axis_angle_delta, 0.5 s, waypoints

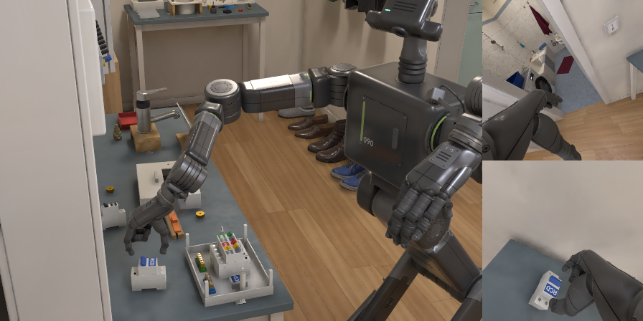R 633 -169 107, 0 0 -100, 89 -45 0, 39, tips 15 10 124, 15 84 125, 6 44 74, -10 41 66, -21 39 60. L 409 445 446, 0 0 -100, -100 0 0, 96, tips 15 12 123, 21 -106 124, 4 -106 125, -13 -107 122, -28 -104 102. Base. Camera 1104 1034 991, -47 -76 -45, -86 52 1

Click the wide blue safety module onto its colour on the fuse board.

right position: -0.1 -0.1 -4.0; rotation: -0.17 0.94 -0.30 0.1; thumb: 0.0 0.1 0.0; index: 0.0 0.0 0.0; middle: 0.0 0.0 0.0; ring: 0.0 0.0 -0.1; little: 0.0 0.0 0.0
left position: 0.0 0.0 0.0
base: 0.0 0.0 0.0
